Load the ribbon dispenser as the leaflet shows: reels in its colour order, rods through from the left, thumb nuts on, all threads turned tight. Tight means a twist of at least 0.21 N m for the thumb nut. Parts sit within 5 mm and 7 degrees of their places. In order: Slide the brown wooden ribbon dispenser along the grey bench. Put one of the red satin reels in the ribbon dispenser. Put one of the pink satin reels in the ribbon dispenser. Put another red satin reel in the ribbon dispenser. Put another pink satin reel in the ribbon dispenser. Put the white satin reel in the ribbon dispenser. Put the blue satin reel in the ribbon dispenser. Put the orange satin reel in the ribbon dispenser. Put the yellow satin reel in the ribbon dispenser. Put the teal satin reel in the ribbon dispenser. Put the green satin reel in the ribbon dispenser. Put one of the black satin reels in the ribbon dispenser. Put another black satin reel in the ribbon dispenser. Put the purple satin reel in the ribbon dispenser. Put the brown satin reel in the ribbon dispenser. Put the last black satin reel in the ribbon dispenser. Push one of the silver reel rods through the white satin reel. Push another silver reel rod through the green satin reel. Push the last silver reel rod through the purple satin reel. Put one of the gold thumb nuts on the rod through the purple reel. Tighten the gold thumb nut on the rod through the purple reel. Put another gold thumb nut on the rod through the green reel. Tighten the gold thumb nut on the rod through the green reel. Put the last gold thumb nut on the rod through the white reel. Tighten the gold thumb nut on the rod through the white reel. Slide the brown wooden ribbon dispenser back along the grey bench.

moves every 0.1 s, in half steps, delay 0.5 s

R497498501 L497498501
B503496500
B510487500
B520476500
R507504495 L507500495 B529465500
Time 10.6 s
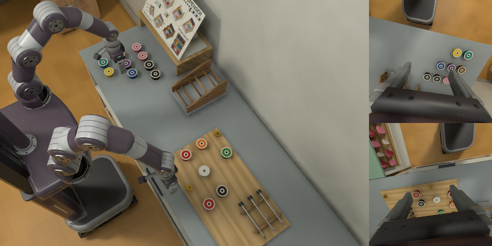C564 R492812336500600501445500583094e444704340 L430818482501600500444500583094e390711452

B535458500
B537455500
B535457500
B530463500
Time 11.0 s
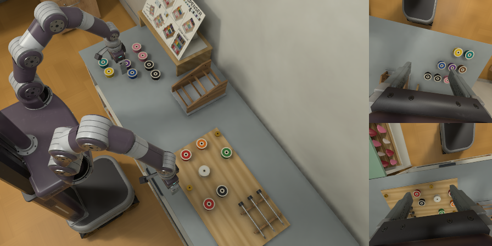C564 R494811336501600500445500583094e447704339 L432818481501600500444501583094e392711451

B521473500
B512486500
hold
hold
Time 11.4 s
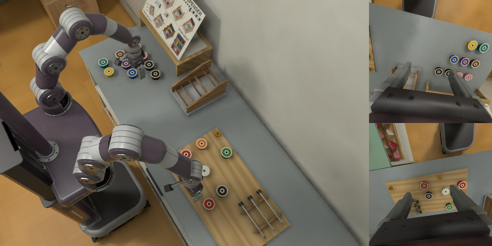C564 R518813328500600501445499583094e467704333 L456818474500600500444500583094e413711445

hold
hold
hold
hold
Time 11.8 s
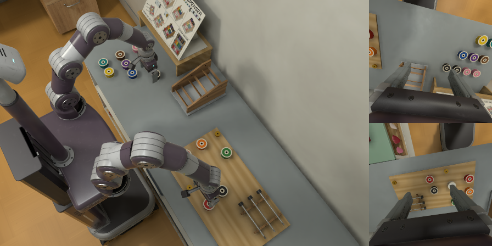C564 R530813325500600501445499583094e481704329 L468818470500600501444500583094e427711441

hold
hold
hold
R497506501e502508501 L497506501e502510501
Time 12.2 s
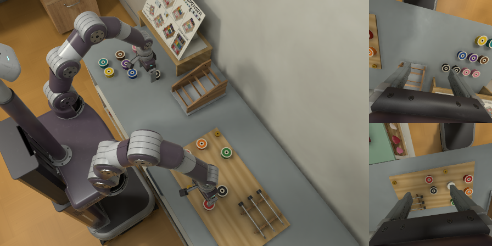C564 R529812325500600500445500583094e481704329 L466818471501600500444500583094e427711441

R500520500e502522501 L500520500e502522501
R500534500e500536500 L498534499e500536500
R498542499e500544500 L498544499e502544501
R496552500e505548499 L497552501e503550502
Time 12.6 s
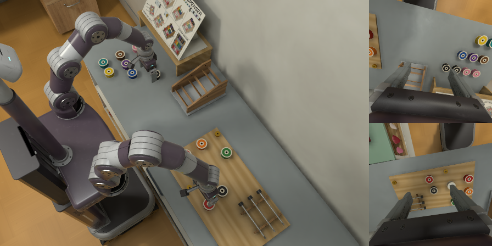C564 R529812325500600501445500583094e481704329 L467818470501600500444500583094e427711441

R497550501e505548499 L497550501e505548503
R497544501e503546499 L498544499e502546501
R498542499e500544500 L498544499e502546501
R497544498e502544501 L497544501e502546501
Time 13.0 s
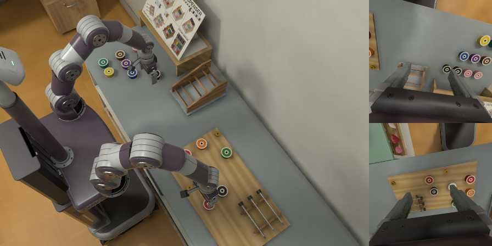C564 R529818325500600501445499583094e482708329 L467824470501600500444500583094e427715441

R498542499e502544501 L497542501e502544501
R497540501e500542500 L498540499e500542500
R497538501e499542502 L498540499e500542500
R497538501e500542500 L497540501e500542500
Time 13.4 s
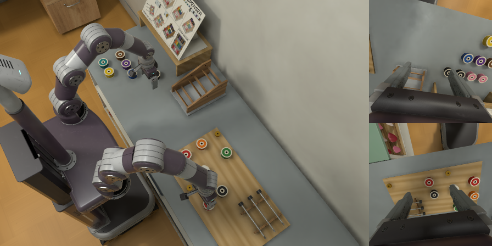C564 R529828325500600501445499583094e482718329 L467834470501600500444500583094e428725441

R498538499e500542500 L497538501e500542500
R497540501e500542500 L498538499e500542500
R497538501e499542502 L498538499e498542499
R497530501e495538501 L497530501e495538497
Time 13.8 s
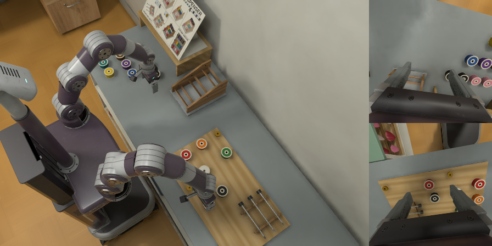C564 R529838325500600501445500583094e482727329 L467843470501600500444500583094e428734441

R498516499e495526501 L497516501e495524497
hold
L498500499
hold
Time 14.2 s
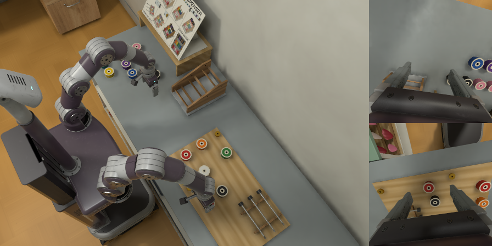C564 R529846325500600501445500583094e482736329 L467852470501600500444500583094e428743441

hold
hold
R499500522500500500460 L509500508502500497460
R498502552501500498460 L524502514503500495460
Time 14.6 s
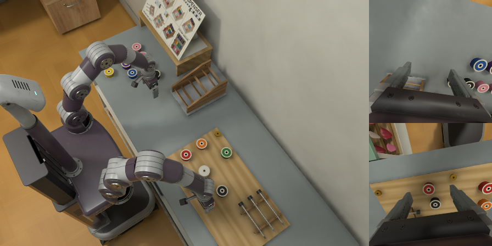C564 R529849325500600501445500583094e481741329 L467855470501600500444500583094e427748441

R501506591501500498460 L535504520504500493460
R502508621503500499474 L540506523505500491480
R502508642504498498500 L554506531508500486500
R500508648 L566506538509500484500
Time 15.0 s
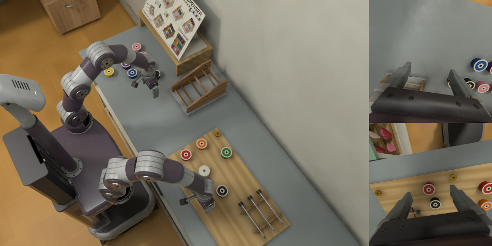C564 R529850325500600501445500583094e481741329 L467855471501600501444500583094e427748441

R499508650505500496500 L571506541512500484500
R500508652506500497500 L574506540512500484500
R500508652507498495500 L574506540510500483500
R500508652508498493500 L570506538510500483500
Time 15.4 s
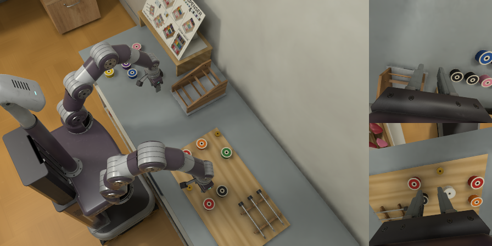C564 R529851346500600501445500583036e482742337 L475856475506600504444500583036e430751442

R500506652509500492500 L559504534509500484500
R500506652509500492500 L547502527508500486500
R499508654510500487500 L538500522508500491500
R499508654511500485500 L530502515507502492500
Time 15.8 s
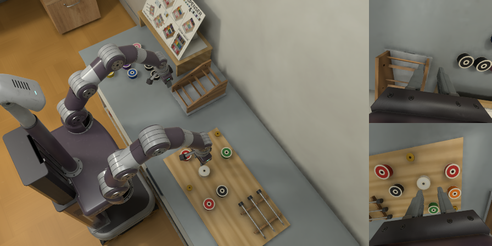C564 R529853377503600502444500583036e483745352 L490858484516598511444500583036e436757445

R499508654512500484500 L518500508
R500510652513500482500
R499510647514500480500
R498508635513502482500
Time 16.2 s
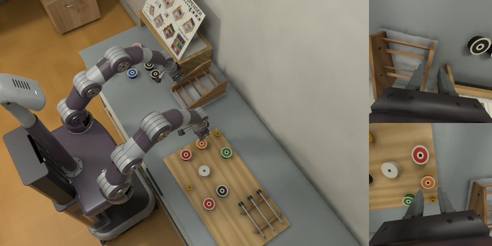C564 R528855409508599506444499583036e483752367 L502859491526595517444500583036e440763448

R499506606511502485500
R499504571509500489500
R501500535
hold
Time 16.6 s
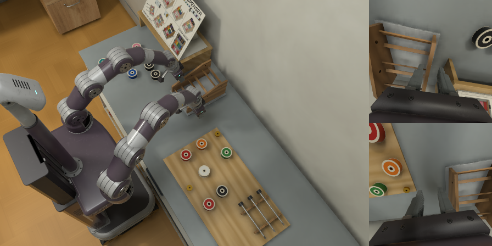C564 R527858440519597513444500583036e481763384 L505859493528594519445500583036e442766449

hold
R499498497501500498500
hold
hold
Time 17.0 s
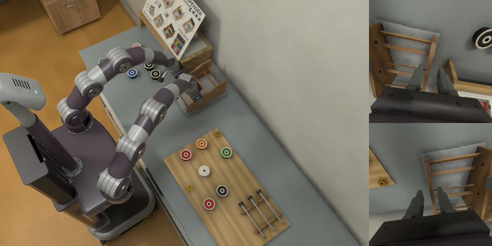C564 R526859460527595518444500583036e478775395 L505859493528594519445500583036e442766449

hold
hold
R500496496 L498496496
hold
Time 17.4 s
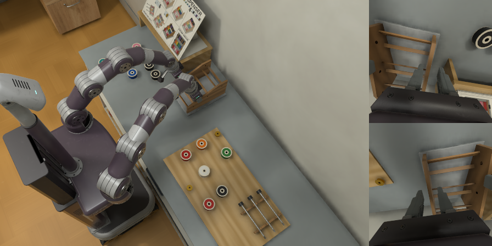C564 R527859461528594519444500583036e478776395 L505859493528594519445500583036e442766449

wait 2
R496506495502502501496 L502506497501500498496
R492516491 L503516495
R493528489502502501500 L505526496
R495538493501502503500 L508530498498502499500
R503542499 L509532501
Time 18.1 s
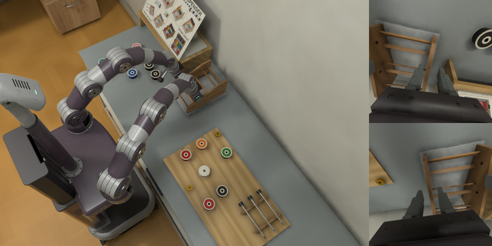C564 R527859460528594519444500583036e478776395 L505859493528594519445500583036e442765449

R510540503500502500500 L510532503
R510532503 L507526504501500498500
R506522501 L506520501
R502510501 L503510499
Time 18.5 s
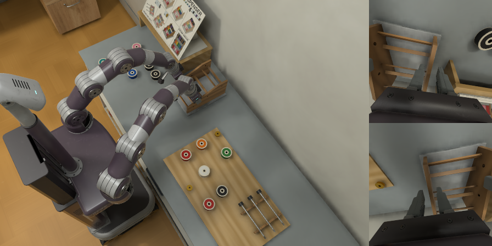C564 R526862459528594519445499584032e478776395 L506862492529594519445500583032e443767449

hold
hold
R499498497500500500468 L498498499500500500468
hold
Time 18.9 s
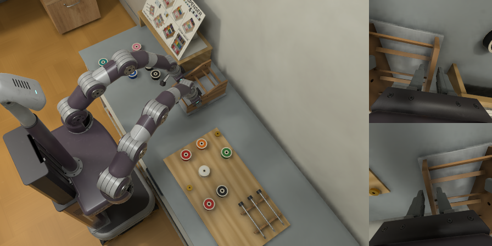C564 R527871460527594518447499585032e480783397 L508869493529594518445501584032e445773451

R499498497
hold
hold
hold
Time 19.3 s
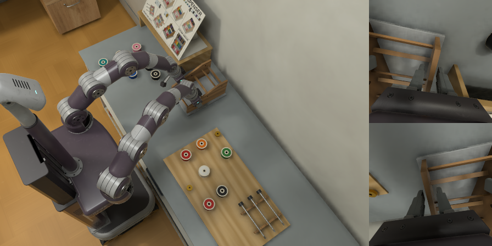C564 R528872460527594519447499584032e480784397 L508871493530594518445501584032e446774451

R493498489 L493496489
R484498479500498500500 L484496479
R470498460500498500500 L468496459500496500500
R457498443500498500500 L453496441500496500500
R447498428499498502500 L443496426499496502500
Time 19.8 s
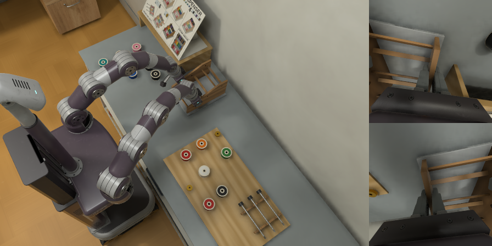C564 R528873460527594518446499584015e480784397 L508871494529594518446501584014e446775451

R443500423499498502500 L439496421499496502500
R443500423498498503500 L439496421498496503500
R444500421498498503500 L439496421498496503500
R440500419497498501500 L437496417499496502500
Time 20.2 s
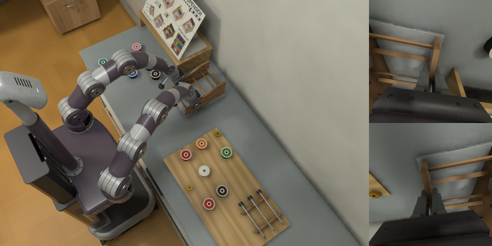C564 R525872456528594520445499583015e479779396 L505871489530593519445501583014e444771449

R441500418497498501500 L435496416
R441500418499498502500 L435496416499496502500
R443498419499498502500 L437496417
R442498420500500500500 L437496420500498500500
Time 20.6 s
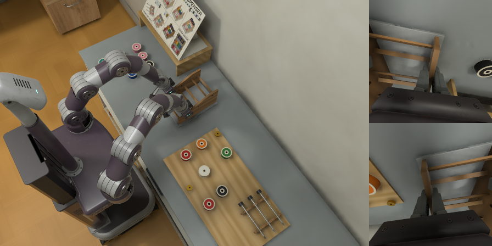C564 R514872442527594521442498582015e475767389 L494871474529594520442501581014e440762442

R442498420500498500500 L437496420500498500500
R442498420 L436496419500498500500
R444498421500498500500 L439496421500498500500e451490460
R449498429 L443496430500498500500e475478472
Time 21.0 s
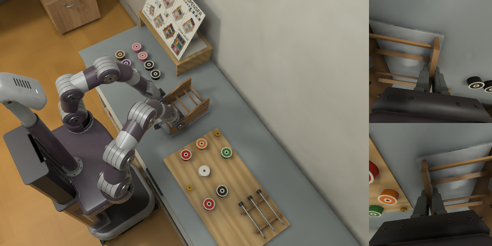C564 R503872426526594522439499579015e469760381 L482871458528594521439501579014e431759431

R457498438499500502500 L452496440500498500500e492474477
R469498454499500502500 L465496457e502478485
R479498467 L477496473
R490498481 L486496485
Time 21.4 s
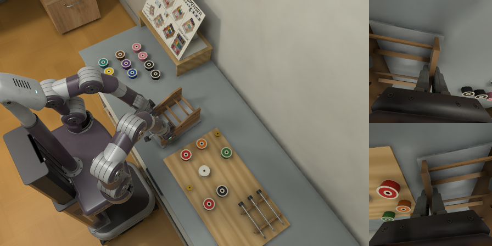C564 R492873411526594522437499578014e461758369 L470871442528594521437501577014e417760420

L492496493499500502500
hold
hold
R500498496500502500520 L497496501500500500520
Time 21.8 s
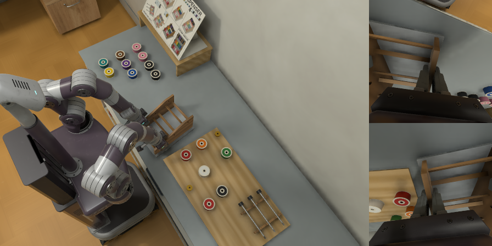C564 R484873400525594523436499576015e454757358 L462871430528593522435501576014e413756414

hold
hold
hold
R499496502 L498496499
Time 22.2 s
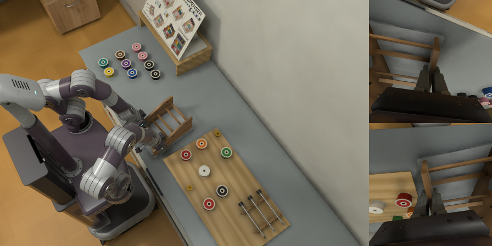C564 R484873399525594522436499576015e453757356 L461871429527594522435501576014e413756413

R497484498 L496484495
R492468493e496488495 L491470495e501466498
R491452488503502502500 L489450498497494498500
R495442485508508507534 L489438507490484494534
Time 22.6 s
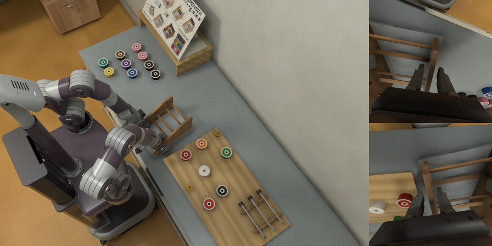C564 R484872398525594522436499577035e453757356 L461871429528594522435501576034e412755413

R511452488518520517500 L496442535477464487500
R531470495529532530500 L506452561468446479500
R551482499540542539500 L514464584463432472500
R564488502546548545500e601492501 L517474595462426469500e493492524
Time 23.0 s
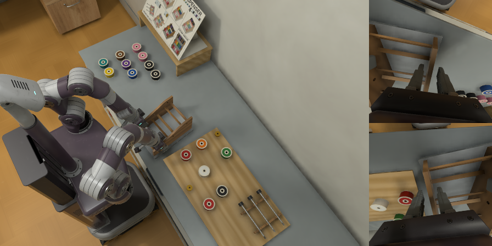C564 R483868398525594522436499577035e452754355 L459866429528594522435501576034e412752413

R569484500551554552500e597514475 L513478598462418466500
R568478498551558555500e554512478 L503482594464416466500e499502546
R566476497550560557500 L499488594470414464500e507504548
R565476498550562557500 L498494600474410462500e502514540
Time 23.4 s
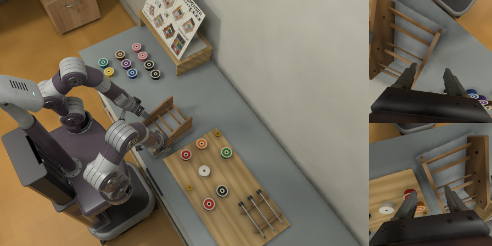C564 R486859396515593534452477585069e457742354 L459855437534593514418522552068e408741417

R557480498546566556500 L494496603476410461500e495524532
R541490496541570558500 L488502601479410460500
R524506491532574560500 L484504599482410460500
R512524486526576563500 L483506601484410459500
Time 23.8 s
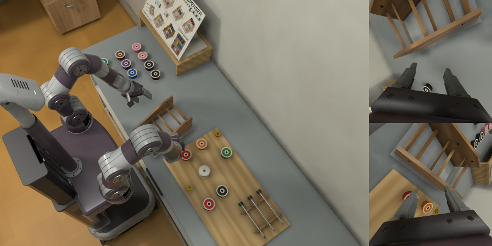C564 R501855397501579561503439579069e476743352 L460851457549586513414550491068e406741426

R508542482520576565500 L481512602485410457500
R506552481519574564500 L481516602488412456500
R506558478518574561500 L479518601489412455500
R506556478516568556500 L479520601491414456500
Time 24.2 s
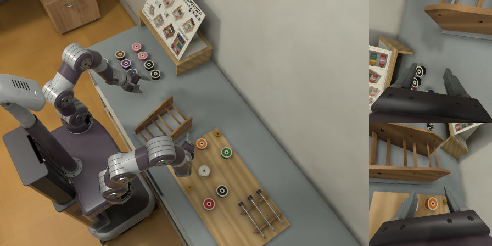C564 R511852397506558581562434542069e489751345 L459852478558575534455563437068e407745435

R506544482512554544500 L481524602492414454500
R503530488506536529500 L482526603493416452500
R500516493504520514500 L486528605490418453500
Re522506510 L489530604490420453500
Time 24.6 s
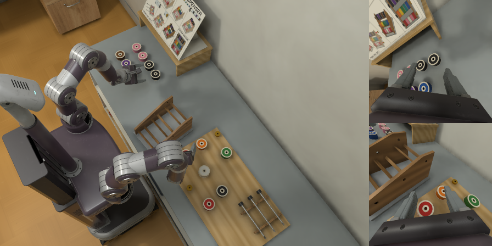C564 R514861393524554580595471491069e496759345 L455855499549562560522559422068e410753442

Re518500508 L494534598490424457500
L496532588491432463500
L499524566493448473500
L499516541495466481500
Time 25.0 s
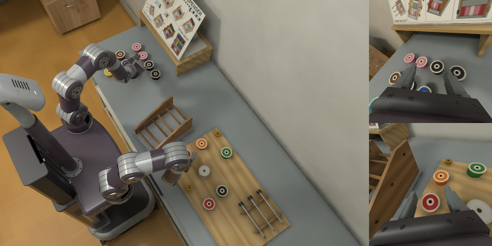C564 R515869390535557574590500457069e501767347 L451860521527554580579536449068e418764451

Re511498504 L501506519497482489500
hold
hold
hold
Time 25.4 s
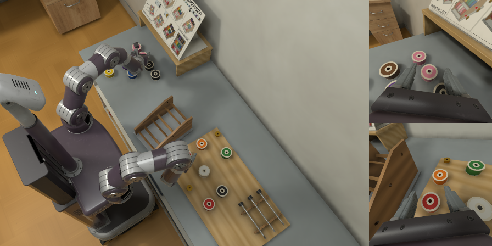C564 R515870390536557574590501455069e502768348 L449867541501556583600506495068e425776461

hold
hold
L499498502
R497498501
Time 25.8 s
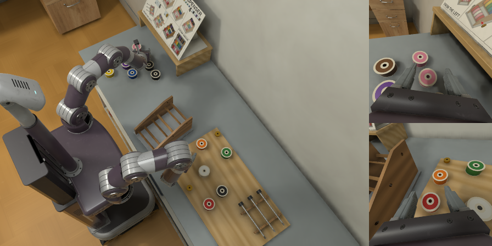C564 R515870390536557574590500456069e503768348 L449869545495558582600500507068e428780464

hold
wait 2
R496510500 L497506501
R493522500 L496516502
R491538499 L496528502
